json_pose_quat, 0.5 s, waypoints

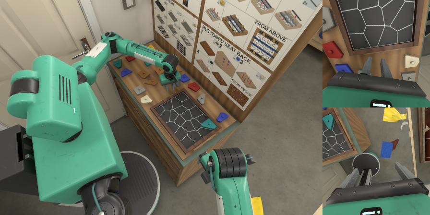R 403 -288 297, 0 0 -100, 0 -100 0, 110. L 532 252 92, 0 -1 -100, -98 18 -1, 27. Base. Camera 215 -320 965, 21 47 -86, 90 -44 -2
{"right": {"position": [0.403, -0.288, 0.297], "rotation": [0.001, -1.000, 0.000, 0.001], "gripper": 0.110}, "left": {"position": [0.532, 0.252, 0.092], "rotation": [0.003, 0.639, -0.770, 0.007], "gripper": 0.027}, "base": [0.000, 0.000, 0.000]}

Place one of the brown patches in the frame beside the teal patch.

{"right": {"position": [0.403, -0.287, 0.297], "rotation": [0.000, -1.000, 0.000, 0.001]}, "left": {"position": [0.484, 0.383, 0.079], "rotation": [0.001, 0.615, -0.789, 0.003]}}
